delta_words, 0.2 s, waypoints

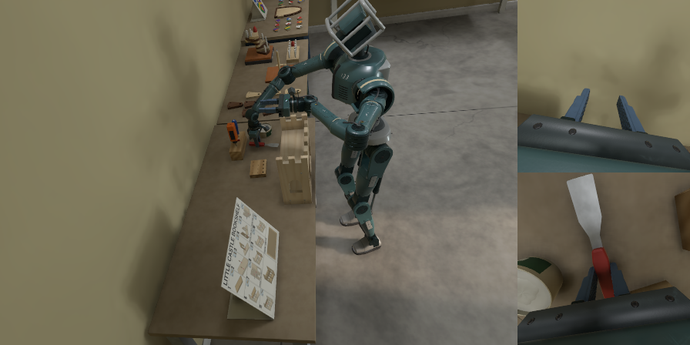R -240 1355 1694, 0 100 0, -28 0 -96, 24. L -134 863 1333, -99 -6 9, 9 0 100, 50. Base. Camera 1386, -12 68 72, 99 17 0

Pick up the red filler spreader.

R right 10 up 35 near 5 ccw 16 tipright 1 close 24 L right 1 near 1 B500500500
